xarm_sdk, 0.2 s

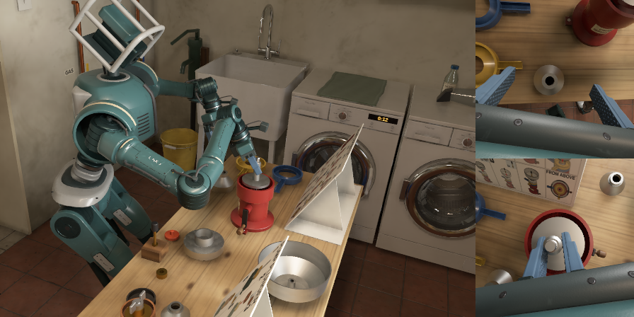R 500 -102 198, 49 3 -87, 9 -100 2, 22. L 394 100 189, 36 -25 -90, -57 -82 0, 110. Base. Camera 370 -1428 914, 4 89 -46, 100 -1 7
right.set_servo_cartesian([500.4, -101.7, 198.3, 179.0, -29.5, 5.7])
right.set_gripper_position(167)
left.set_servo_cartesian([393.5, 100.0, 189.4, -180.0, -25.6, -35.0])
left.set_gripper_position(850)
base.move(0.0, 0.0, 0.0)

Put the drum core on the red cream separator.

right.set_servo_cartesian([500.4, -101.7, 180.3, 179.0, -29.5, 5.7])
right.set_gripper_position(108)
left.set_servo_cartesian([393.4, 99.9, 189.5, -179.9, -25.6, -35.0])
base.move(-0.1, 0.1, 0.0)
